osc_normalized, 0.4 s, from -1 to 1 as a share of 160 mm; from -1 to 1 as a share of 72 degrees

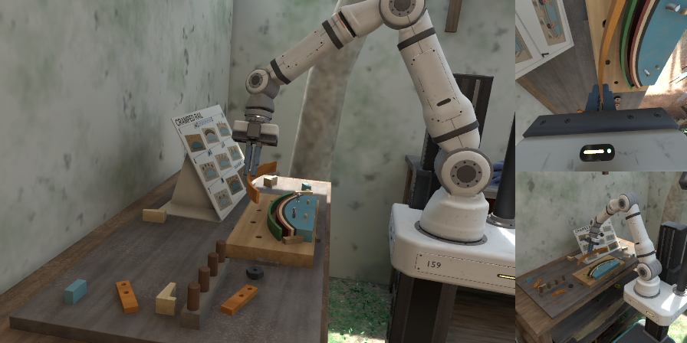R 131 -495 181, 36 2 -93, -9 100 -1, 6. Base. Camera 1165 -223 457, -94 -23 -25, -26 96 7

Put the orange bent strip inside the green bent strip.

[-0.180, 0.160, -0.353, 0.000, 0.000, 0.000, 1.00, 0.000, 0.000, 0.000]
